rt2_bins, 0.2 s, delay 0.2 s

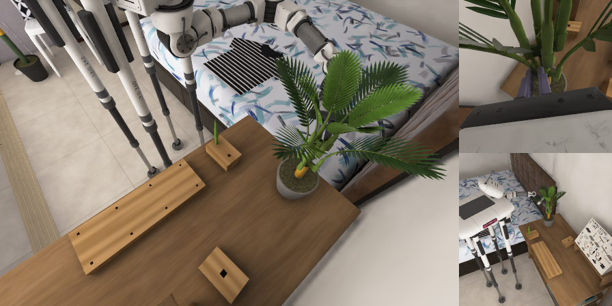R 786 -70 248, 25 -78 -57, -95 -32 2, 11. Base. Camera 719 -505 754, -25 46 -85, 86 50 2

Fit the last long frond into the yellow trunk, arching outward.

0 128 127 123 130 126 128 255 128 128 128
